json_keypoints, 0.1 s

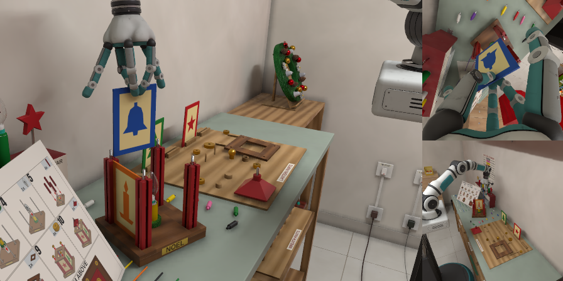R 635 372 328, -17 6 -98, -90 39 18, 1, tips 0 -4 144, 89 -29 145, 5 9 148, -6 9 148, -95 -31 143. Base. Camera 155 1086 526, 36 -87 -34, -91 -40 6
{"arm": {"points": [655.3, 364.2, 445.8, 644.4, 367.6, 325.9, 625.7, 375.7, 329.7], "thumb": [0.0, -4.4, 144.3], "index": [89.3, -28.9, 145.2], "middle": [5.0, 8.5, 147.9], "ring": [-6.0, 8.9, 148.4], "little": [-94.5, -30.9, 143.4]}, "base": [0.0, 0.0, 0.000]}

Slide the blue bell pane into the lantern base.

{"arm": {"points": [655.5, 363.6, 441.5, 652.6, 363.6, 320.0, 617.8, 378.7, 327.0], "thumb": [-2.0, 18.1, 126.6], "index": [89.0, -28.7, 145.4], "middle": [-13.9, -16.6, 123.9], "ring": [9.1, -8.4, 134.2], "little": [-98.7, -31.9, 140.3]}, "base": [0.0, -0.2, 0.000]}
